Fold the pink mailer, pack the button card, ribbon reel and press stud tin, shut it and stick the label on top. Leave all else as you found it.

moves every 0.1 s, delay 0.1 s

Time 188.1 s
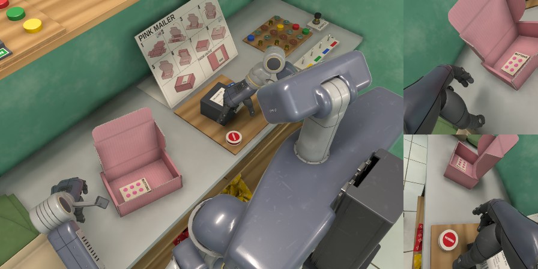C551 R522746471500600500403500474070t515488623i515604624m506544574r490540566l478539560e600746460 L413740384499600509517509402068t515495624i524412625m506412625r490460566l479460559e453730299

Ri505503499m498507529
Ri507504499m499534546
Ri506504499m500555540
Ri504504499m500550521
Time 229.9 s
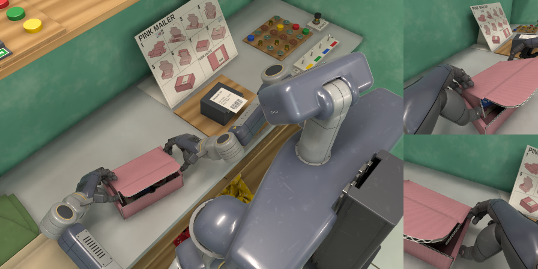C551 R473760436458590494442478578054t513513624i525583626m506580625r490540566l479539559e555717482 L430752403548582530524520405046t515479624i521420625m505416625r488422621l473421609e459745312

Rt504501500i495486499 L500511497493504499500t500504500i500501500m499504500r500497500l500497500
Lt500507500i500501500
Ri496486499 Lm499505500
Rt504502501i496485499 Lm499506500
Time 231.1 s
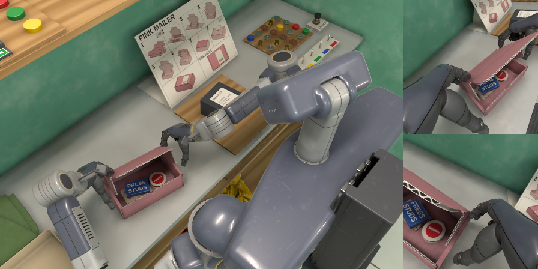C551 R471756441479596484427495568079t516498625i521590626m506593625r490540566l479539559e559708486 L432736396539592500522491403096t515512623i521395624m503392625r488394622l472397603e445727309

R490491512496486488500 L522478501485500508500
R490491512496486488500 L530481509487499507500
R489491511496486489500 L538486518489499506500e482468528
R489492511496486489500 L542494525493500503500
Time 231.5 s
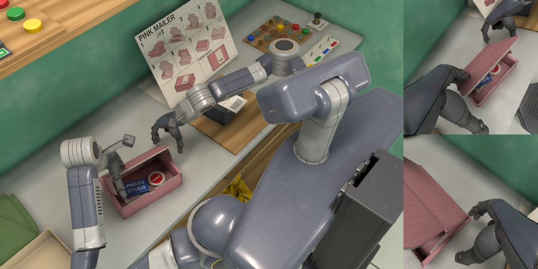C551 R467752447501597476415513551078t515500625i524593626m506593625r490540566l479539559e558698487 L443727398527594480526473407096t515512623i521395625m504394625r488394622l472396602e437712315

R490492511497486488500 L540500527498500501500
R490492511497486488500 L525502517
R489492510497486488500 L509501505
R487493508497486488500
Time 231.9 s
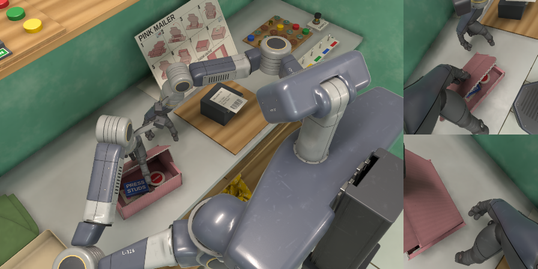C551 R463748452524593473410532531078t515500625i524593626m506593625r490540566l479539559e550694485 L456727407525594476526469408096t515512623i521395625m504394625r488394622l472396602e432706327

R485494506497486489500
R481495503497486489500
R477496497497487489500 Li500498499
R471501484498490492500e451496461
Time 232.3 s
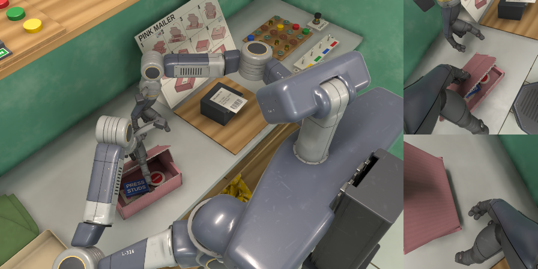C551 R455745454546586476413549509078t515500625i524593626m506593625r490540566l479539559e535693478 L456727407526594476526470408096t515512623i521395625m504394625r488394622l472396602e432706327

R467509473499494496500e455500457 Li500499500
R475522469e469508466 Li500498499
R487530472 Li500497499
R496520485 Li500499500
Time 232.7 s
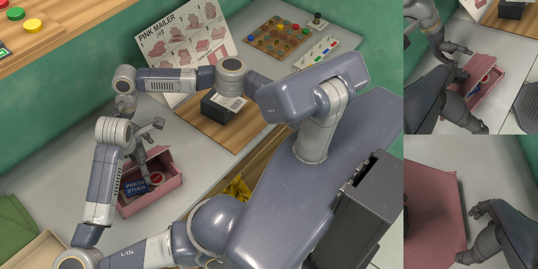C551 R443752442553582479416555501078t515500625i524593626m506593625r490540566l479539559e517693461 L455727407526594476526470408096t515512623i521395624m504394625r488394622l472396602e432706327

R501507496
R502500500500500500500t500501500
hold
hold
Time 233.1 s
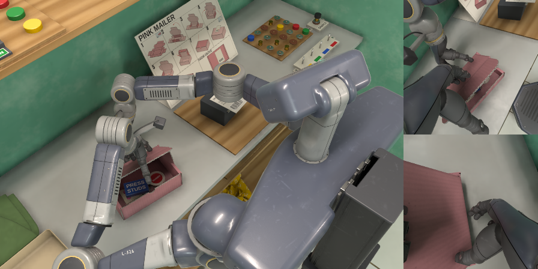C551 R443755440553582479416555501078t515500624i524593626m506593625r490540566l479539559e515696459 L456727407526594476526470408096t515512623i521394624m504394625r488394622l472396602e432706327

hold
R499500499500496502500 L498513502500498500500
R497501498499492503500 L496527504501496500500
R498501498 L497535502504496502500
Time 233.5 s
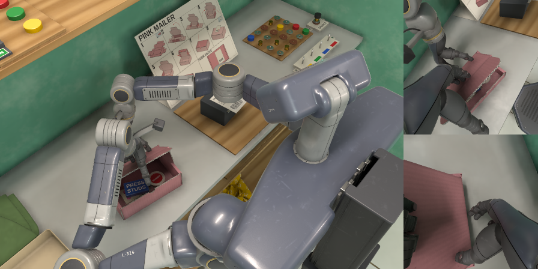C551 R442756439553583481416553498078t515500624i524593626m506593625r490540566l479539559e515696458 L455731408526594477528470409096t515512623i521394624m504393625r488394622l472396602e433707327

L499537500508497504500e513530477
R502499499500500501500 L501537498511498504500e519533472
R502498499 L501535497512498505500e525536471
L500532499512498505500e529537473
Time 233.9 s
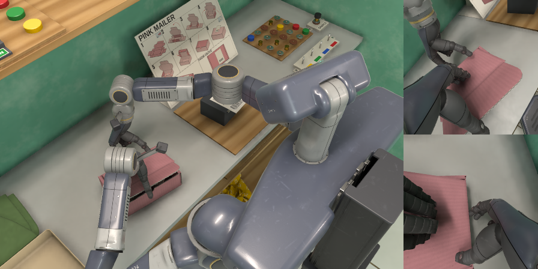C551 R441756439552583482415552495078t515500624i523594626m506593625r490540566l479539559e514697458 L454747408522597491533484407096t516515622i521394624m505393625r488394622l472396602e439720318

L499530500512497505500t499496501m499501501e532534475
L499525499514497505500t499494502e538532473
Ri502497500 L500519497516497506500t498493502
L501516494516497506500t499498501
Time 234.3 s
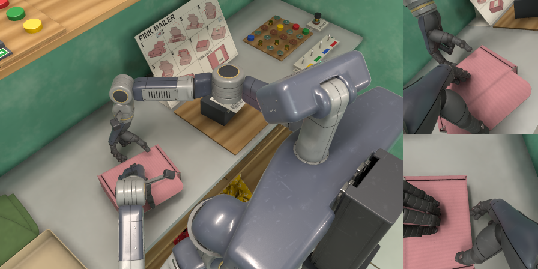C551 R441756439552583482415552495079t515500624i523595625m506593625r490540566l479539559e514697457 L453758408513598515537509408096t515513623i521394624m505396625r488394622l472396602e454736305

Ri502497500 L500516494515496506500t500498501m497498501e552519473
Ri502496500 L501515493515496506500e545505471
L503514491515497506500e536493469
Ri501497501 L502511492512497505500m498504500e523488475
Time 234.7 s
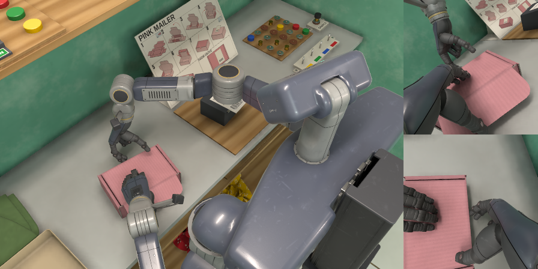C551 R441756439552583482415552495078t515500624i524594625m506593625r490540566l479539559e514697457 L453762407502592539539536415096t515513623i521394624m504390625r488393621l472396602e477744292

L500506495509498503500e511489484
L496501501506498501500m499505500e498493494
L492497507504499501500e488496502
L491491511503499502500t498496501m501501500e483498507
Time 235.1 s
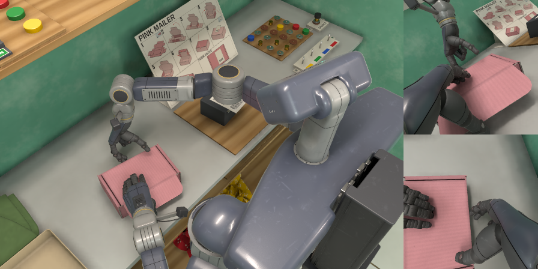C551 R441756439552584482415552496078t515500624i523594625m506593625r490540566l479539559e514697457 L452763407497586551540548422096t517516622i521394624m502395625r488393622l472396602e483739284

L491485512502499501500t498492502m501499500e483501510
Ri503494501 L491480513500500500500t498489504m501499500
Ri503493501 L490478515497501499500t498487504m501499500
Ri503492501 L490479517495501498500t497488504
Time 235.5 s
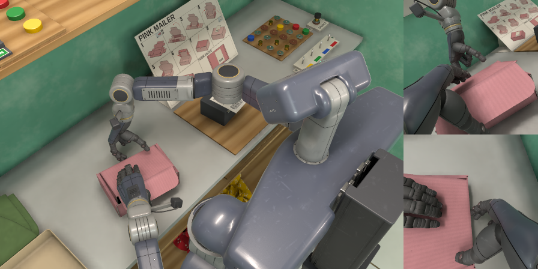C551 R441756440552584482415552496079t515500624i522596625m506593625r490540566l479539559e514696458 L448757412496585552540549422096t516517621i521394624m503394625r488393622l472396602e476739288

Ri503492501 L490482517494501498500t498489503
L490488517495501499500t498491502
L490494516496501499500
R503499498499499500500 L494498510t499496501
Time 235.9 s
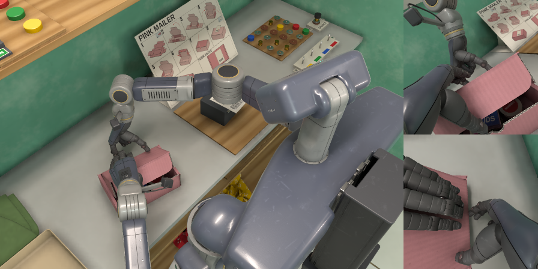C551 R441756439552583482415552496077t515500624i524592626m506593625r490540566l479539559e514697458 L444751419500589545540541418096t514508624i521394624m504394625r488393622l472396602e462738298

hold
Ri501497500 Lt500498500
Lt501498500
Ri501498500 Lt501499500
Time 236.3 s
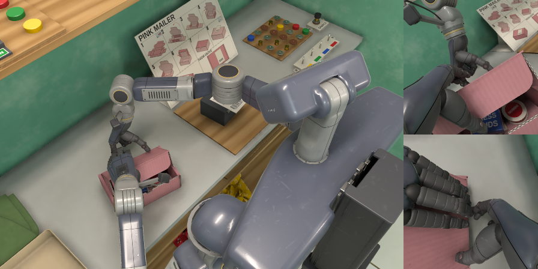C551 R441756439552583482415552495077t515500624i524591626m506593625r490540566l479539559e514697458 L443750420500590544540540417096t514508624i521394624m504394625r488393622l472396602e458737301

hold
R503500499500503504500i501499500 L501500501499500500500
R505501498501507508500i500499500 Lt500499500
R507502498501508510500i501500500 L503500500499500500500
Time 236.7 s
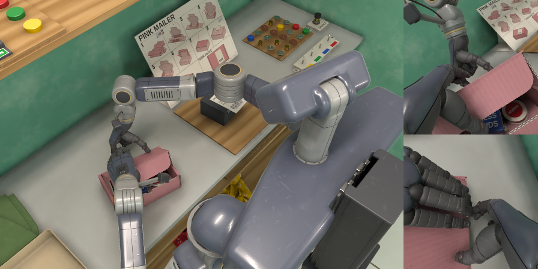C551 R441756439548585480413549498077t515500624i525591626m506593625r490540566l479539559e516697460 L442751420501590543540539417096t515509623i521394624m504394625r488393622l472396602e458737301

R507503497500507511500i500501500 L504500498
R506505497500506511500e521504520 L503500497t501498500
R505506497500505510500t503506501i499502500 L503500498
R505508497500504509500t504508501 L503500498
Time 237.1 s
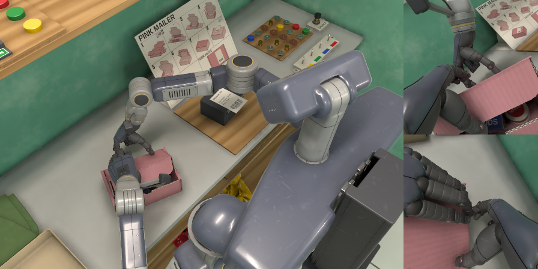C551 R442756438533592477407535508083t512495623i525592626m506593625r490540566l479539559e525698470 L443751419500591542540539417096t515510623i521394624m504394625r488393622l472396602e459737300

R506509497500503509500t504506502 L503499498t502497501
R505509497500503509500t503509502i500498500m500498500r500500499l500501500 L504498497
R504506498500503509500t501512502i500495501m500496500r500500497l501501498 L506498495
R504507498500502508500t501515502i500494501m500494500 L509494490
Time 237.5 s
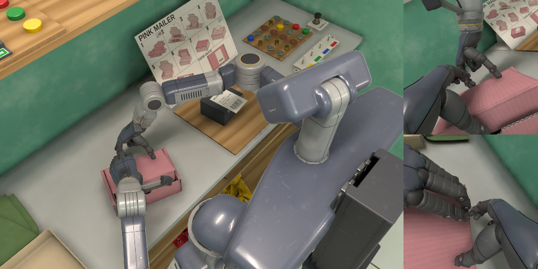C551 R443758437520595475404524512082t514495624i524593625m506592625r490541566l478539559e531700475 L445751418500591542540539417096t516513622i521394624m504394625r488393622l472396602e460737299

R504507498500501508500t501516501i500493500r500500497l501501497 L512490485t500494501
R503506499500501508500i500494500r500500497 L512486484
R503506500500500508500t501509500l500500498 L511481485t499503500
R503505500500500506500i500496500m500499500r500500497l500500498 L508485491
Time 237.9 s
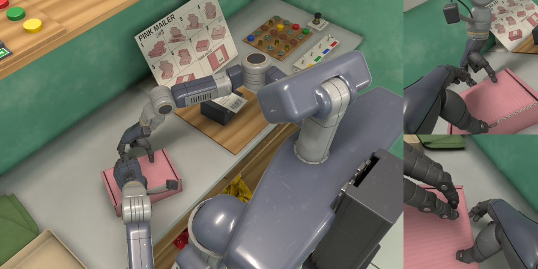C551 R444759437509596474402513514070t515503625i523589626m506587625r490541562l479540556e537703478 L449746412500591542540539417096t516507623i521394624m504394625r488393622l472396602e463736294

R503505500501500503500t500504500i500497500l500500498 L502494496t499504500
R503493503501500502500r500501498l500501498e505494504 L488496492495504501500
R505477507t499502500l500501500e507488506 L472492484490509503500
R516471509503499502500t499498500i501503500m500504500r500500506l500499506e517484511 L465488480488512505500
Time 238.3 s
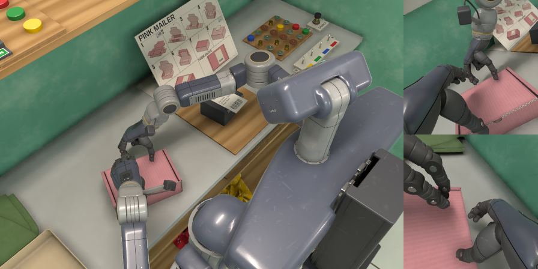C551 R444756438506597475401510514065t515506625i523586626m506587625r490541560l478541554e539702479 L446743407501593537536535413096t515512623i521394624m504394625r488393622l472396602e461731291

R532476508506498502500t500494500i501507500m500507500e527482515 L465486479488513505500
R541480508508497502500 L467486479487512504500
R543482508508497502500 L468486480488512504500
R542483508508497502500 L479491487492508503500
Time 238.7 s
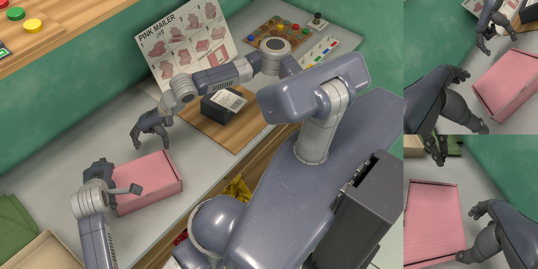C551 R458746442503599484401505511076t515501625i524593626m506593625r490541566l478539560e550695485 L430738397500598519516518403096t515512623i521394624m504394625r488393622l472396602e452710288

R541483507508497501500e533485508 L493497495
R541482507508497501500e535481506
R540482507508498502500
R528489504505499501500
